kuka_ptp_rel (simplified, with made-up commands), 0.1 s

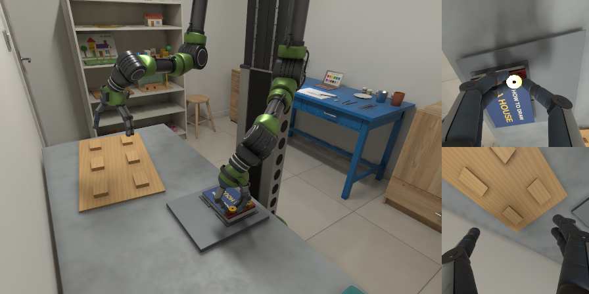R joints -13 8 90 -39 -78 -100, 579 -174 223, 19 5 -98, -47 88 -5, 122, tips 0 -70 146, 12 69 147, -12 69 147. L joints 19 -4 79 39 -53 112, 453 292 67, 0 -1 -100, 86 -51 0, 20, tips 0 19 145, 12 -18 147, -12 -18 146. Torso joints 834. Base. Camera 957 701 611, -65 -60 -46, -69 73 2

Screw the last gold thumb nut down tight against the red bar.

R: GRIP(121.8)
L: PTP_REL {A1 0.71, A2 2.25, A3 -2.58, A4 0.49, A5 -7.88, A6 -10.12}
L: GRIP(16.9)
L: SET_index({index_x 0.0, index_y -3.6, index_z 0.2})
L: SET_middle({middle_x 0.0, middle_y -3.3, middle_z 0.1})
